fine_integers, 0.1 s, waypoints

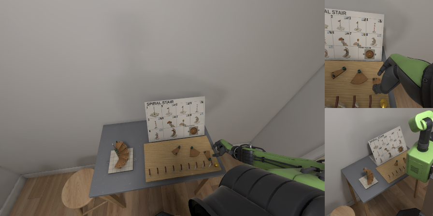R 287 -479 124, 23 38 -90, 77 -63 -8, 18, tips 15 24 125, 15 70 126, 6 43 74, -10 40 66. Base. Head -29 46. Camera 121 -39 862, 61 -33 -72, -48 -88 0
28676,-47919,12365,-25669,-11876,-5470,1771,1463,2365,12487,1500,6961,12573,597,4311,7422,-990,4045,6639,0,0,0,-4986,8007

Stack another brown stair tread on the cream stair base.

28578,-47907,9515,-25730,-11764,-5468,1775,1479,2374,12487,1461,6870,12561,575,4335,7368,-989,4022,6567,-1,0,-2,-4905,8018
